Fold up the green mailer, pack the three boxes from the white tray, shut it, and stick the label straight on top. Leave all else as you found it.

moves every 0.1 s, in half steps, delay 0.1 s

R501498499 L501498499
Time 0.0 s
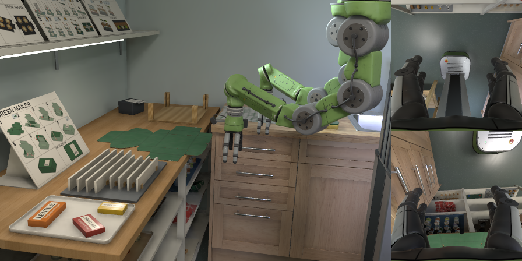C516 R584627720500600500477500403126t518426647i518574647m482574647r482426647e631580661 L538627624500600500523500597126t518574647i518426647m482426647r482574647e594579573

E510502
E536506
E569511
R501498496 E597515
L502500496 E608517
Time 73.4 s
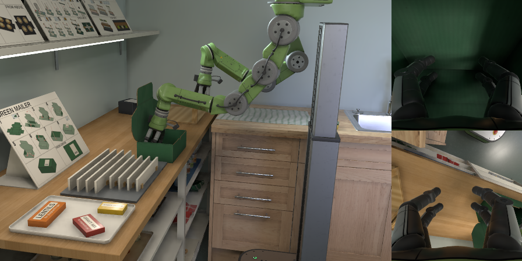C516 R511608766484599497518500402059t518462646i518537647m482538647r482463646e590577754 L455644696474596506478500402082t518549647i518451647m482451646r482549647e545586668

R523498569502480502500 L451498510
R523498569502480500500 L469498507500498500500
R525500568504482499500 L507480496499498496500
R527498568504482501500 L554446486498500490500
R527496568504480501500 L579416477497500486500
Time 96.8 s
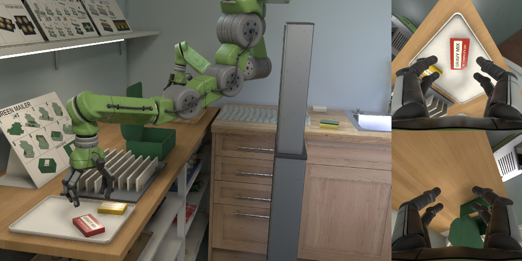C516 R478606765484599494569507428059t518462646i518537647m482538647r482463646e538568714 L428626522500600501419500441073t518545647i518455646m482456646r482545647e491566566

hold
hold
L502500502
L503500504
hold
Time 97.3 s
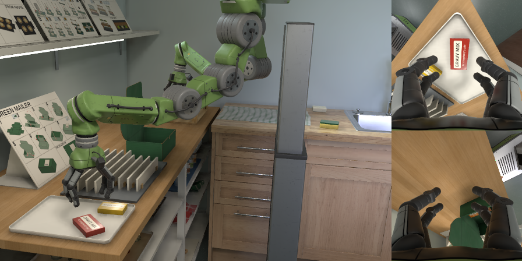C516 R478606765484599494569507428059t518462646i518537647m482538647r482463646e538568714 L428626522500600500419500441073t518545647i518455646m482456646r482545647e491567566

hold
hold
L500528498498500500500t500499500i500501500m500501500r500499500
L497558496498502502500t500494500i500509500m500509500r500492500
L495574495498502502500t500498500i500503500m500503500r500498500
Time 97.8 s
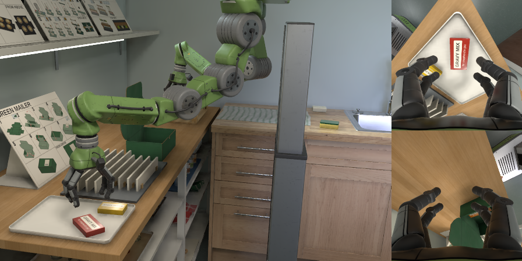C516 R478606765484599494569507428059t518462646i518537647m482538647r482463646e538568714 L428630522500600500419500441073t518544647i518456646m482456646r482544647e491568566

L495570495t500496500i500506500m500506500r500494500
L497558496498500502500t500499500i500499500m500499500r500501500
L502542500t500499500
L502520500t500501500m500498500
L502504502498500502500r500501500
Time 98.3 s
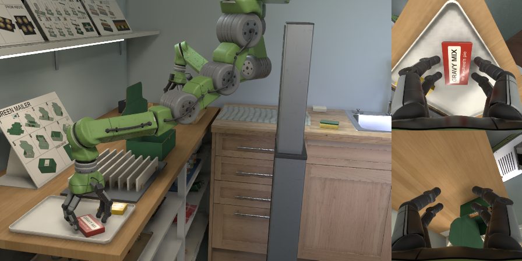C516 R478606765484599494569507428059t518462646i518537647m482538647r482463646e538568714 L426645521499600500419499442064t518540647i518460646m482460646r482540647e490570565

hold
hold
hold
hold
L502502500t500495500i500505500m500505500r500495500
L502504500
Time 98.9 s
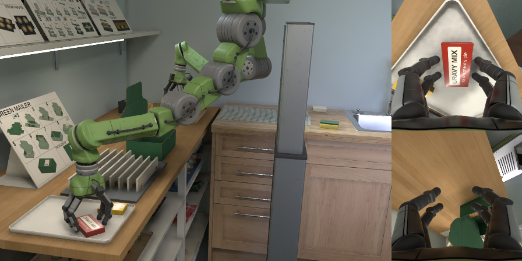C516 R478606765484599494569507428059t518462646i518537647m482538647r482463646e538568714 L426645521498600499419498442065t518541647i518460646m482460646r482541647e490571565

Lt500495500i500505500m500505500r500495500
Lt500495500i500505500m500505500r500495500
Lt500495500i500505500m500505500r500495500
Lt500495500i500505500m500505500r500495500
Lt500497499
Lt500491498i500514497m500514497r500486497
Lt500484496i500524494m500523494r500477494
L502498502t500482495i500527492m500526492r500474492
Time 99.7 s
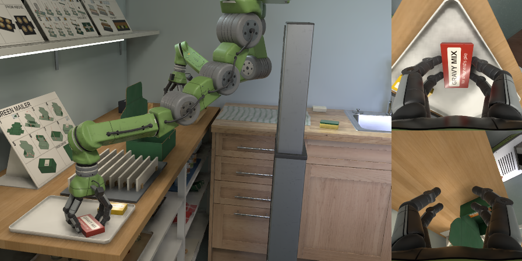C516 R478606765484599494569507428059t518462646i518537647m482538647r482463646e538568714 L426646521498600499419498442051t518533646i518466647m482467647r482534647e490571565

Li500525493m500525493
Lr500475493
L502496502i500525493
hold
L502496502
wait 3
L502444502500492500500
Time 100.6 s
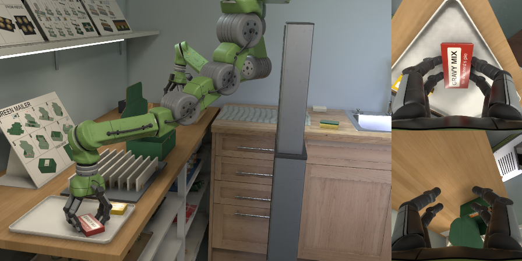C516 R478606765484599494569507428059t518462646i518537647m482538647r482463646e538568714 L426646521498600499419498442048t518532646i518468646m482468646r482532646e490571565

L503392506500484500500
L507372523500478500500
L512394553502476498500e514482528
L517434588502476498500e524498548
L521472618502478498500
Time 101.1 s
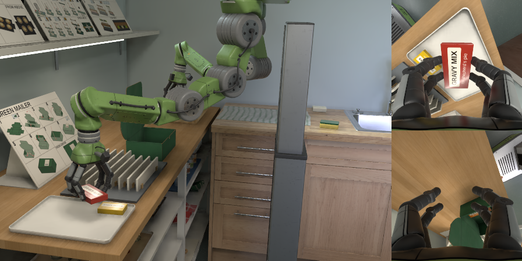C516 R478606765484599494569507428059t518462646i518537647m482538647r482463646e538568714 L428622528498600498429497429048t518532646i518468646m482468646r482532646e493569569

L526496633502480498500
L527500635504480497500
L526500633504480497500
L526500633504480499500
L527500635502480500500
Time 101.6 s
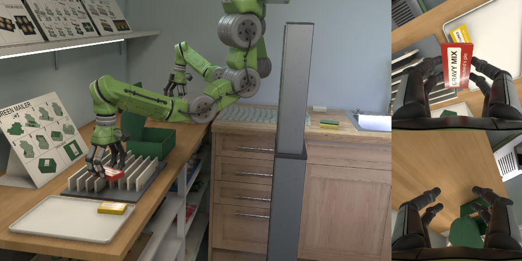C516 R478607765484599494569507428059t518462646i518537647m482538647r482463646e538568714 L434621561499600498443498418048t518532646i518468646m482468646r482532646e505575586

L526500633502480498500
L526500633504480497500
L526500633504478499500
L526500633504478499500
L526502633502480500500
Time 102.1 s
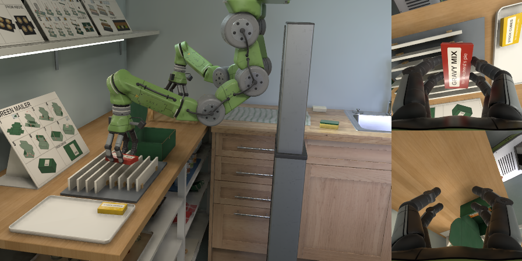C516 R478607765484599494569507428059t518462646i518537647m482538647r482463646e538568714 L440621596499600498460498409048t518532646i518468646m482468646r482532646e515579597

L526500633502480500500
L526500633504480497500
L526500633504480499500
L524500634504482499500e488498535
L522498632504488499500e483490540
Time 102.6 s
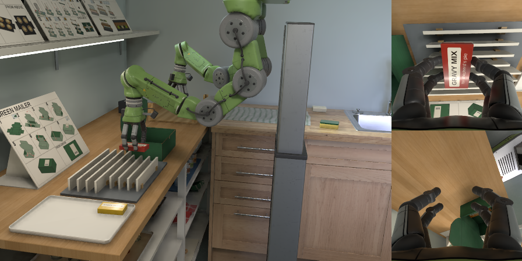C516 R478607765484599494569507428059t518462646i518537647m482538647r482463646e538568714 L447621630499600499477499403048t518532646i518468646m482468646r482532646e516582604

L518498633
L518500633502500500500
L516498635
L516500633
L516506631
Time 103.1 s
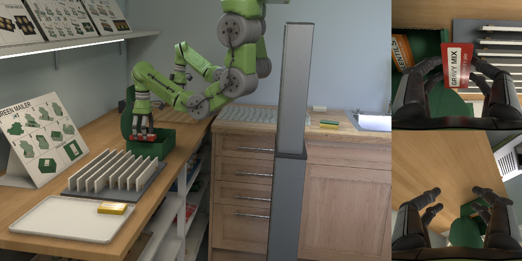C516 R478607765484599494569507428059t518462646i518537647m482538647r482463646e538568714 L451621665500600499480499402048t518532646i518468646m482468646r482532646e510580617

L517532617
L515560597
L511594555
L504610520
L504590499
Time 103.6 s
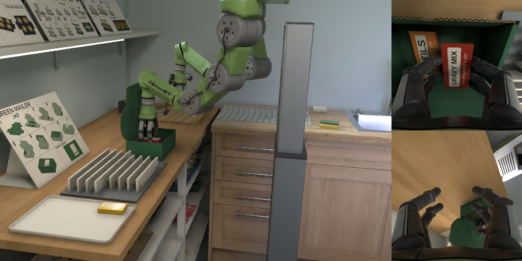C516 R478607765484599494569507428059t518462646i518537647m482538647r482463646e538568714 L454637688501600498480498402048t518532646i518468646m482468646r482532646e505579632

L504550497
L502518498
hold
hold
hold
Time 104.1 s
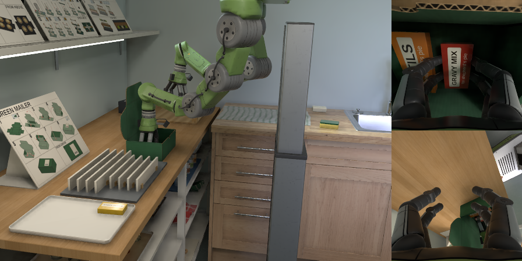C516 R478606765484599494569507428059t518462646i518537647m482538647r482463646e538568714 L454646688500600500480500402048t518532646i518468646m482468646r482532646e506582631

Lt500487497i500519495m500519495r500481495
Lt500496499i500507499m500507499r500494499
Lt500501500i500499500m500499500r500501500
Lt500501500r500501500
Lt500501500i500498500m500498500r500501500
Lt500501500i500498500m500498500r500501500
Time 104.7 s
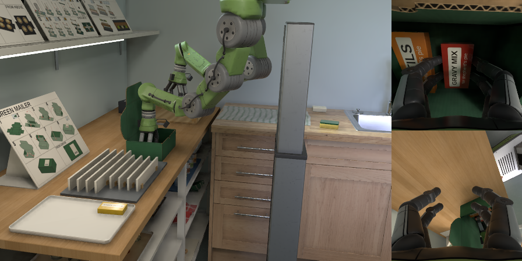C516 R478607765484599494569507428059t518462646i518537647m482538647r482463646e538568714 L454646688500600500480500402053t518535646i518466646m482466646r482535646e506582631

Lt500505500i500494500m500494500r500505500
Lt500507500i500492500m500492500r500507500
L502500498t500505500i500491500m500492500r500505500
Li500495500m500496500
Li500499500m500499500
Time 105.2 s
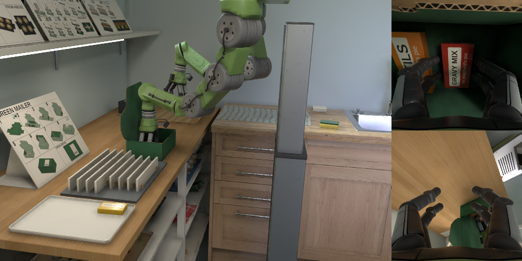C516 R478607765484599494569507428059t518462646i518537647m482538647r482463646e538568714 L454646688500600500480500402067t518541646i518459646m482459646r482541646e506582631

hold
L502490498
L505448493500500502500
L508402486i500501500
L514384467501500506500
L517394444502500508500
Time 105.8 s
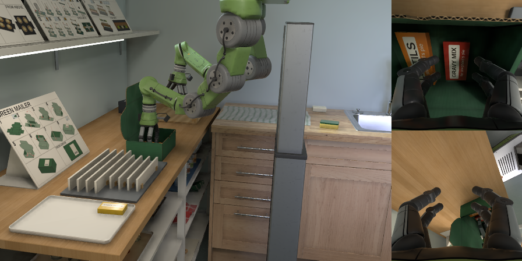C516 R478607765484599494569507428059t518462646i518537647m482538647r482463646e538568714 L454633687498600501480500402067t518541646i518458646m482459646r482541646e508582629

L507430411499500506500
L492466387
L483490373
L481500371
L479504372
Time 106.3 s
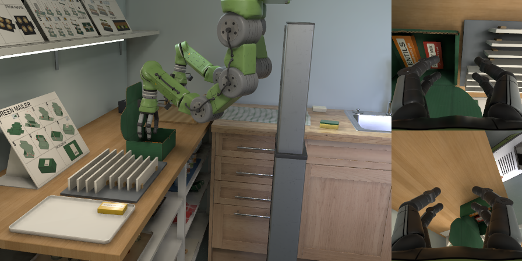C516 R478606765484599494569507428059t518462646i518537647m482538647r482463646e538568714 L453621661494600502480501402066t518541646i518459647m482459646r482541646e515584614

L479504372
L483504371498498498500
L485506370
L487506370498498498500
L486506368498498498500
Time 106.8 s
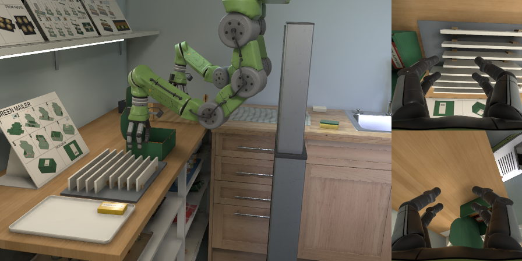C516 R478607765484599494569507428059t518462646i518537647m482538647r482463646e538568714 L448622632495600502480501402066t518541646i518459647m482459646r482541646e519585604

L487506370498496498500
L487508370498496498500
L487506370498496498500
L487506370
L487504370497498496500
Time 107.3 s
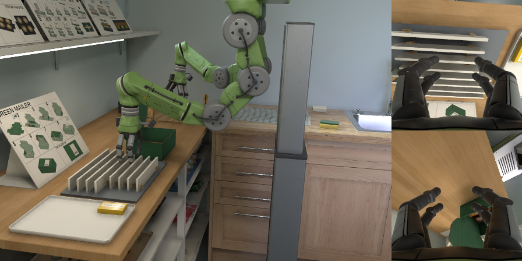C516 R478607765484599494569507428059t518462646i518537647m482538647r482463646e538568714 L444623596497600502483501401066t518541646i518459647m482459646r482541646e519584597

L489506370497496496500
L489506370
L489506370498498498500
L487504370498498498500
L488504376496496499500
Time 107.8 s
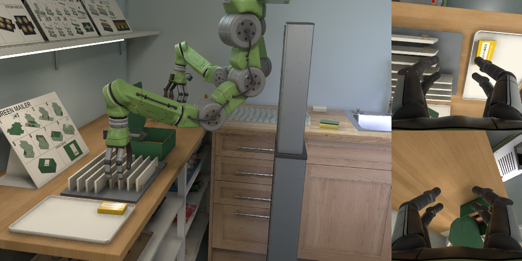C516 R478607765484599494569507428059t518462646i518537647m482538647r482463646e538568714 L440625567499600502485501401066t518541646i518459647m482459646r482541646e512581589

L493504412
L499502451
L502498481498500500500
L503498495
hold
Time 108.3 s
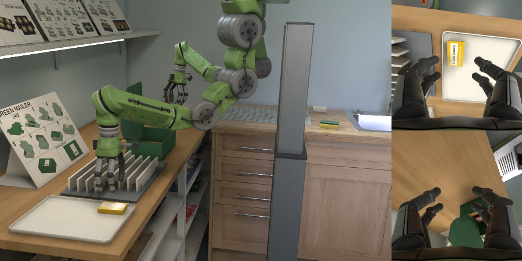C516 R478606765484599494569507428059t518462646i518537647m482538647r482463646e538568714 L438626547500600501487501401066t518541646i518459647m482459646r482541646e506579582

hold
hold
hold
L502500498
hold
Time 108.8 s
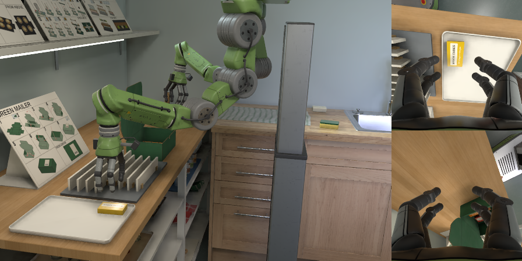C516 R478606765484599494569507428059t518462646i518537647m482538647r482463646e538568714 L438626547500600500487500401066t518541646i518459647m482459646r482541646e506579582

L502500500
hold
hold
hold
L502530500500502500500t500501500i500499500m500499500r500501500
L502562502500504500500
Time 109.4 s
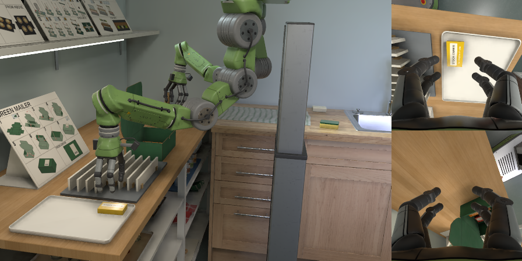C516 R478606765484599494569507428059t518462646i518537647m482538647r482463646e538568714 L438628547500600500486500401066t518541646i518459647m482459646r482541646e506580582

L504580501500504500500
L502576502
L502552502
L502524500
L502506491
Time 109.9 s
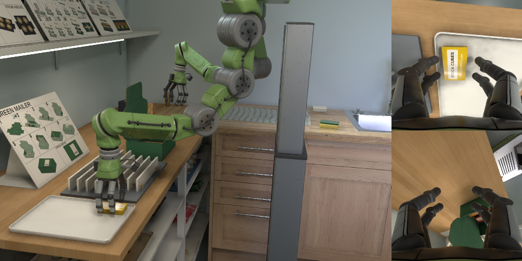C516 R478606765484599494569507428059t518462646i518537647m482538647r482463646e538568714 L438643547500600500484500401068t518542646i518458646m482458646r482542646e507584582

L501500485
L500498482
L498498480
L498500480
L498498480
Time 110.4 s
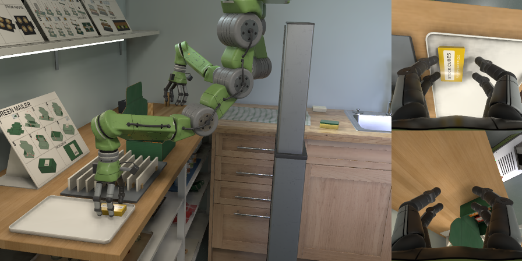C516 R478606765484599494569507428059t518462646i518537647m482538647r482463646e538568714 L438644543500600500485500401068t518542646i518458646m482458646r482542646e505584581

hold
hold
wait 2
L502500500
L502504500t500498500i500503500m500503500r500497500
L502508502t500492499i500511499m500511499r500489499
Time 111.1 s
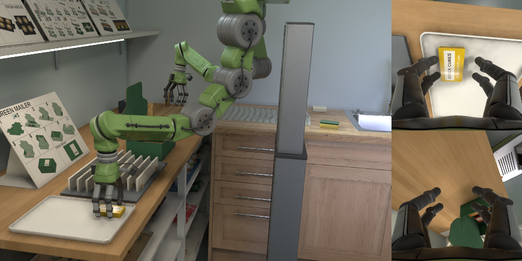C516 R478606765484599494569507428059t518462646i518537647m482538647r482463646e538568714 L437644541500600500485500401068t518542646i518458646m482458646r482542646e504583579

L503510506t500493499i500510499m500510499r500490499
L502504508t500492499i500511499m500511499r500489499
L502500508t500503501i500495501m500496501r500505501
Lt500505501
Lm500492501r500509501
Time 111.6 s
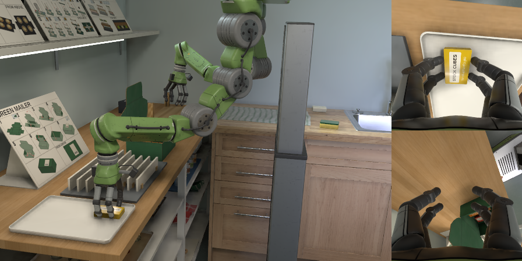C516 R478606765484599494569507428059t518462646i518537647m482538647r482463646e538568714 L437646542500600500484500401050t518534646i518468646m482467646r482532646e505584580

Lm500496500r500504500
Lm500499500r500501500
Lt500495500i500505500m500505500r500495500
L502502500
Lt500495500m500505500r500495500
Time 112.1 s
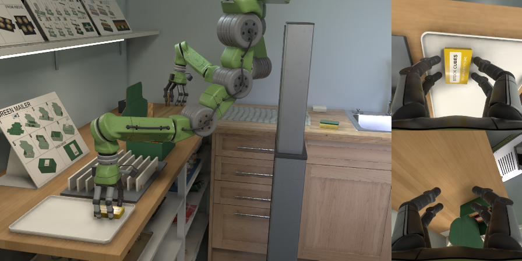C516 R478606765484599494569507428059t518462646i518537647m482538647r482463646e538568714 L437646543500600500485500401058t518537646i518463647m482463647r482538647e505584580

Lt500495500i500505500m500505500r500495500
L502500500t500495500i500505500m500505500r500495500
Lt500495500i500505500m500505500r500495500
Lt500501500i500501500m500501500r500495500
Lt500499500i500502500m500501500r500499500
Lt500492498i500512497m500511497r500490497
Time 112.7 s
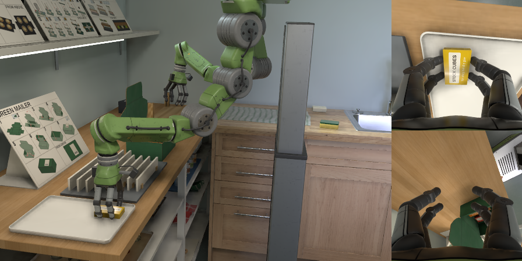C516 R478606765484599494569507428059t518462646i518537647m482538647r482463646e538568714 L437646543500600500485500401045t518531646i518469646m482469646r482530646e505584580

Lt500485496i500521494m500521494r500480494
Lt500481494i500527491m500527491r500474491
L502470502t500482495m500526492r500475492
L502420502500502500500
L504386509
L505382527500502500500m500525493e498462509
L510410561
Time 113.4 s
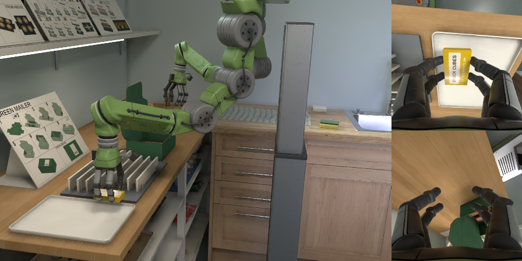C516 R478606765484599494569507428059t518462646i518537647m482538647r482463646e538568714 L438630544499600500484499401044t518530646i518470646m482470646r482530646e505581580

L513452597
L516484621502502498500
L517496629
L519500629
L519500629502502500500
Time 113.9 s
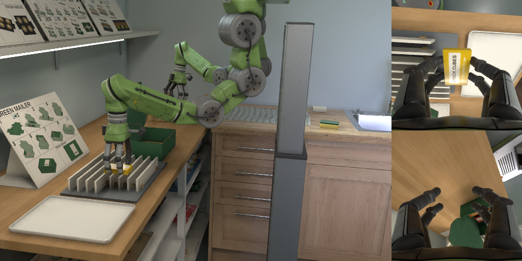C516 R478607765484599494569507428059t518462646i518537647m482538647r482463646e538568714 L441621571500600499482499402044t518530646i518470646m482470646r482530646e512579590

L519500627
L519500627
L519500627502502500500
L519500629e511496524
L519500629e505494524
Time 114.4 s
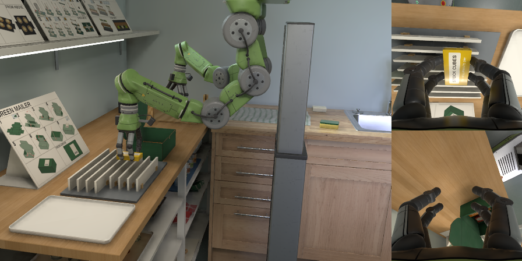C516 R478606765484599494569507428059t518462646i518537647m482538647r482463646e538568714 L446621603499600499481499402044t518530646i518470646m482470646r482530646e519582598

L519500629
L517498629504502499500
L517498627
L517498627
L517498629
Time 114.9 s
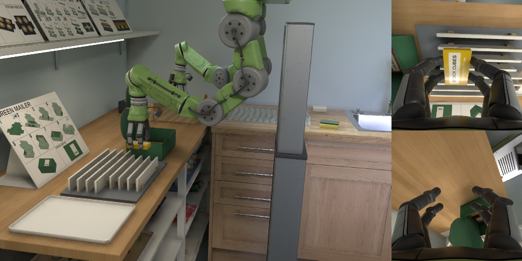C516 R478607765484599494569507428059t518462646i518537647m482538647r482463646e538568714 L450621640500600499480499402044t518530646i518470646m482470646r482530646e516582608

L515498628
L515498628
L517498627
L519500627
L521502626
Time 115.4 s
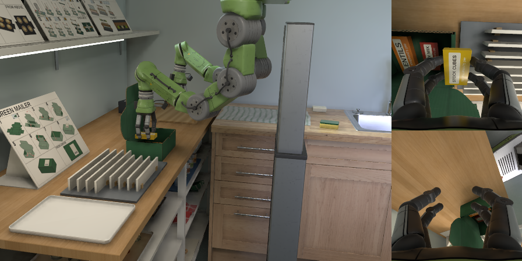C516 R478607765484599494569507428059t518462646i518537647m482538647r482463646e538568714 L454622673500600499480499402044t518530646i518470646m482470646r482530646e509580623

L521504626
L523508626
L524516622
L519542596
L513582557
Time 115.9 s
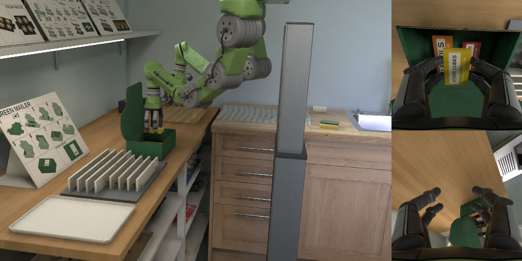C516 R478607765484599494569507428059t518462646i518537647m482538647r482463646e538568714 L459625702500600499480499402044t518530646i518470646m482470646r482530646e505575639

L508592521
L505564503
L502530498
hold
hold
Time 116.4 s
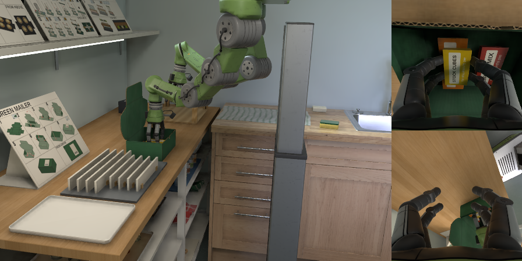C516 R478607765484599494569507428059t518462646i518537647m482538647r482463646e538568714 L460641706500600500480500402044t518530646i518470646m482470646r482530646e504575643

hold
hold
L502500498t500491498i500513497m500513497r500487497
Lt500501500i500501500m500501500r500499500
Li500499500m500499500r500501500
